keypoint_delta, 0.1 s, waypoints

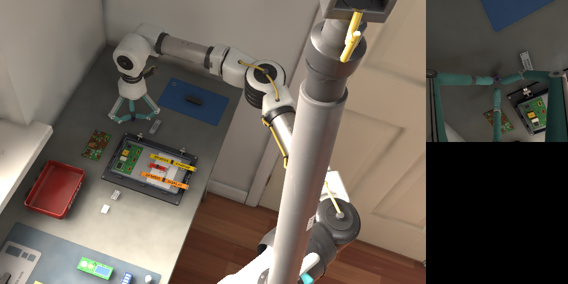R -105 1254 898, -1 100 0, 23 0 -97, 18, tips 0 -15 168, 13 8 168, -13 8 167. Camera 2037, 10 83 55, 99 -11 0

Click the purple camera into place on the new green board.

R500513499501501497499501505t500500500i500500500m500500500
